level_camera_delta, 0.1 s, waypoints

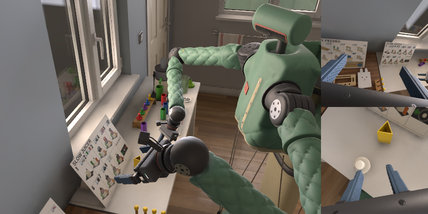R 13 1078 1242, -39 89 -25, -53 0 85, 48. L -73 575 592, -68 57 47, 50 -10 86, 110. Base. Camera 1230, 0 55 84, 100 -1 0

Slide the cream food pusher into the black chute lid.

R500511454501490500500 L500500500500500500500 B500500500
